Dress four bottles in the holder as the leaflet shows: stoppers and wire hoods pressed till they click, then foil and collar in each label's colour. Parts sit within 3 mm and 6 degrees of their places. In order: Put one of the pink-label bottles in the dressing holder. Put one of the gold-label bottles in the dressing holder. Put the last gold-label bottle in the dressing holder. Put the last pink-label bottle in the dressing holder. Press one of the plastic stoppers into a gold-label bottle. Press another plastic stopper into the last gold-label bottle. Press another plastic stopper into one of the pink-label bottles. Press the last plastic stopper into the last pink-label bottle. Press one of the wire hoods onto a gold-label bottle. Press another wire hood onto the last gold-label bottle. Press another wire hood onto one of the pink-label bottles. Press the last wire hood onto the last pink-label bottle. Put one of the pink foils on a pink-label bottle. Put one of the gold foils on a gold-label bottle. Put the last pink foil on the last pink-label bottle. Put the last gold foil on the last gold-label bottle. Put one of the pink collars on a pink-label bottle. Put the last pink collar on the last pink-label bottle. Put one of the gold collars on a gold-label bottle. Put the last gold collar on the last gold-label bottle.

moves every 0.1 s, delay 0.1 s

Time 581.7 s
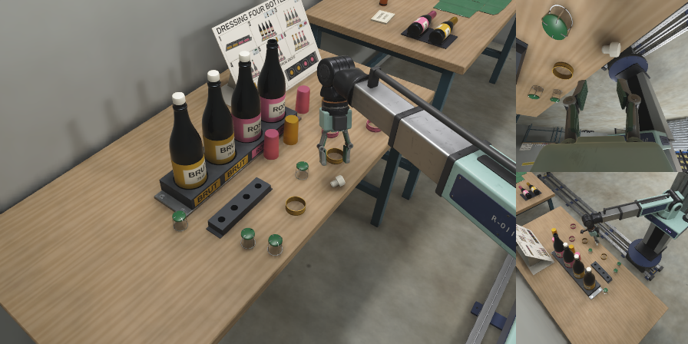C545 R552698466503592461600500508050e561645467

R512505504489520500500
R512505504490520501500
R511505504490520501500
R512504504490520502500
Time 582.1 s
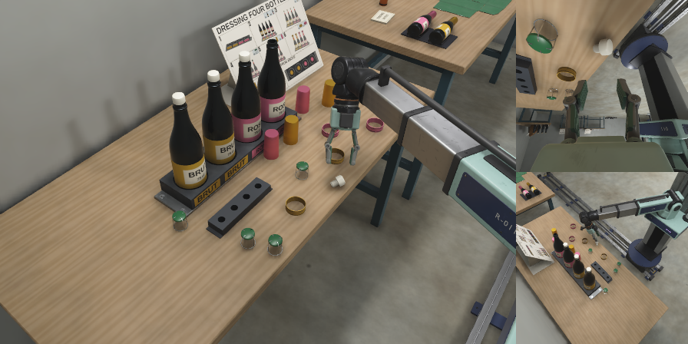C545 R556699468491586450599500483050e571649473

R512504504490521503500
R512504504490521503500
R512504504490521504500
R511504505491520504500
